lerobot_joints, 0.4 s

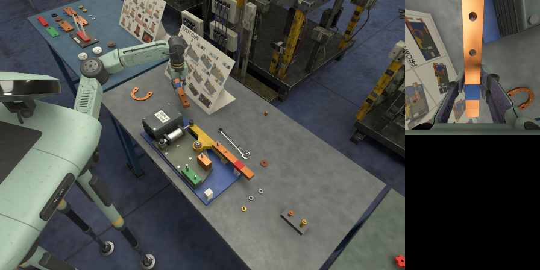R joints -21 110 87 80 -109 -96 -97, 754 -209 99, -1 0 -100, -59 81 0, 30. Torso joints 613. Base. Camera -184 -598 1005, 60 17 -79, 28 -96 0
{"j1.pos": -20.9, "j2.pos": 109.8, "j3.pos": 86.8, "j4.pos": 80.5, "j5.pos": -109.5, "j6.pos": -96.4, "j7.pos": -97.4, "grip.pos": 25, "t1.pos": 612.8, "forward.pos": 0.0, "left.pos": 0.0, "turn_left.pos": 0.0}

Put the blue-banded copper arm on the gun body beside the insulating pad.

{"j1.pos": -18.1, "j2.pos": 115.1, "j3.pos": 78.2, "j4.pos": 78.2, "j5.pos": -113.1, "j6.pos": -105.7, "j7.pos": -73.6, "grip.pos": 15, "t1.pos": 613.1, "forward.pos": 0.0, "left.pos": -0.1, "turn_left.pos": 0.0}
